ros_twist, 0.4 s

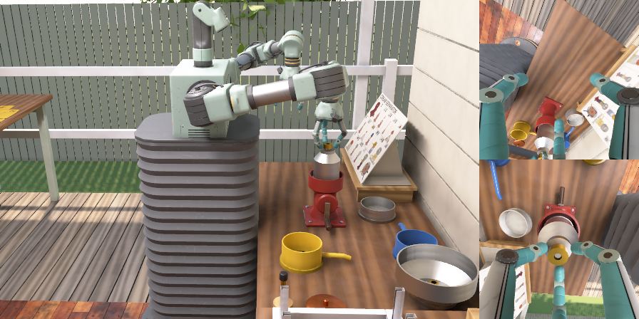R 445 0 291, 0 0 -100, -91 41 0, 43, tips 0 -29 147, 25 15 146, -26 15 146. L 339 329 349, 0 0 -100, 51 86 0, 108, tips 0 62 147, 54 -31 147, -54 -31 147. Base. Camera 210 -1627 861, -4 93 -36, 100 4 -1

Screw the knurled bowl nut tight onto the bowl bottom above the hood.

right_twist: {linear: {x: 0.002, y: -0.002, z: 0.001}, angular: {x: -0.01, y: 0.01, z: 2.08}}
right_gripper: {position: 0.043}
right_thumb: {thumb_x: 0.000, thumb_y: 0.000, thumb_z: 0.000}
right_index: {index_x: 0.000, index_y: 0.000, index_z: 0.000}
right_middle: {middle_x: 0.000, middle_y: 0.000, middle_z: 0.000}
left_twist: {linear: {x: 0.000, y: 0.000, z: 0.000}, angular: {x: 0.00, y: 0.00, z: 0.00}}
left_gripper: {position: 0.108}
left_thumb: {thumb_x: 0.000, thumb_y: 0.000, thumb_z: 0.000}
left_index: {index_x: 0.000, index_y: 0.000, index_z: 0.000}
left_middle: {middle_x: 0.000, middle_y: 0.000, middle_z: 0.000}
cmd_vel: {linear: {x: 0.000, y: 0.000}, angular: {z: 0.000}}
